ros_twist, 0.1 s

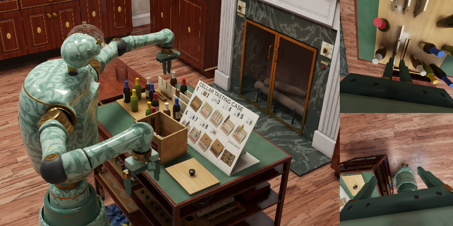R 420 -382 1040, 0 0 -100, -72 -70 0, 110. L 390 712 947, 0 0 -100, -80 -60 0, 16. Base. Camera 635 -1608 2072, -8 85 -51, 100 10 0

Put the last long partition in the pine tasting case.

right_twist: {linear: {x: 0.000, y: 0.000, z: 0.000}, angular: {x: 0.00, y: 0.00, z: 0.00}}
right_gripper: {position: 0.110}
left_twist: {linear: {x: 0.002, y: 0.001, z: -0.058}, angular: {x: 0.00, y: 0.00, z: 0.00}}
left_gripper: {position: 0.016}
cmd_vel: {linear: {x: 0.000, y: 0.000}, angular: {z: 0.00}}
